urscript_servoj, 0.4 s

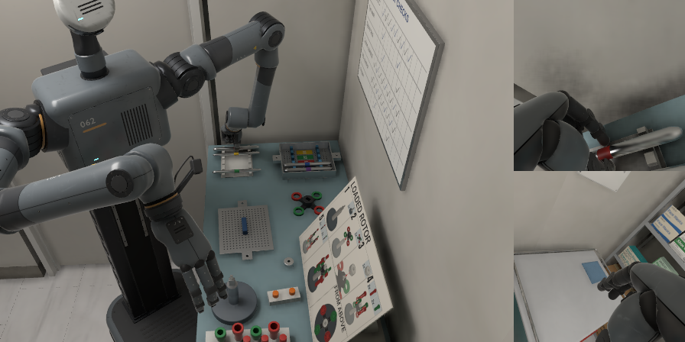R joints 87 51 -55 85 -113 85 -130, 627 -55 471, 0 0 -100, 100 0 0, 96, tips 17 -13 122, 29 106 123, 6 107 125, -18 107 121. L joints -9 103 -90 111 -124 28 18, -102 474 26, 7 -4 -100, 97 -25 8, 7, tips 17 -30 124, 25 -63 125, 6 -44 75, -13 -40 67. Torso joints 844. Base. Camera 1101 -245 1175, -61 42 -67, 58 81 -2
servoj([1.5140, 0.8956, -0.9668, 1.4810, -1.9781, 1.4900, -2.2773]) # right
rq_move(0) # right
set_thumb([0.017, -0.013, 0.122]) # right
set_index([0.029, 0.106, 0.123]) # right
set_middle([0.006, 0.107, 0.125]) # right
set_ring([-0.018, 0.107, 0.121]) # right
servoj([-0.1581, 1.8028, -1.5645, 1.9414, -2.1567, 0.4884, 0.3203]) # left
rq_move(237) # left
set_thumb([0.017, -0.030, 0.124]) # left
set_index([0.025, -0.063, 0.125]) # left
set_middle([0.006, -0.044, 0.075]) # left
set_ring([-0.013, -0.040, 0.067]) # left
set_torso([0.844])
set_base([0.000, 0.000, 0.0000])

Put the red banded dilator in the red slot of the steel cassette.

rq_move(255) # left
set_thumb([0.017, -0.036, 0.124]) # left
set_index([0.024, -0.056, 0.125]) # left
set_base([0.000, 0.000, 0.0001])
